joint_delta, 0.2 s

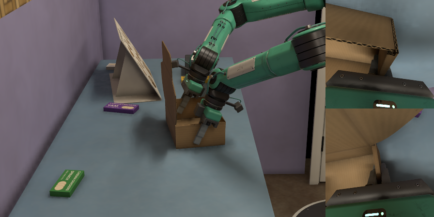R joints 74 31 -95 91 48 -66 73, 695 -136 41, 47 -2 -88, -3 -100 0, 9. L joints 87 25 -115 89 60 -55 -102, 685 105 28, 42 -2 -91, 2 100 -1, 9. Torso joints 633. Base. Camera 1004 1596 727, -13 -92 -36, -99 16 -4

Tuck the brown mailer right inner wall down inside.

R502499502499503498498498 L491501495501469508524498 B500500500
